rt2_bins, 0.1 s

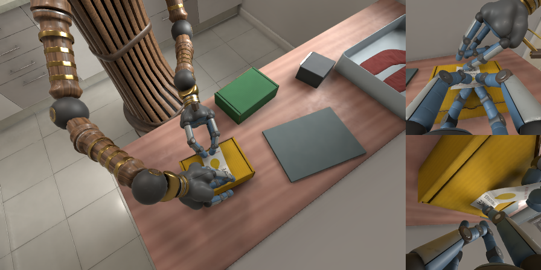R 832 -429 876, 38 50 -77, 34 70 62, 0, tips 0 26 161, 30 11 188, -1 35 190, -32 3 190. L 733 -362 891, 75 -59 -31, -27 -69 67, 19, tips 0 19 177, 17 0 176, -1 -19 177, -17 0 177. Base. Camera 924 -577 1575, -32 34 -89, 82 57 -8

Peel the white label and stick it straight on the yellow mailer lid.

0 128 128 128 128 128 128 255 128 128 128 128 127 128 128 128 128 128 128 128 127 129 128 128 128 128 228 128 128 128 128 128 128 128 127 128 128 128 128 128 128 128
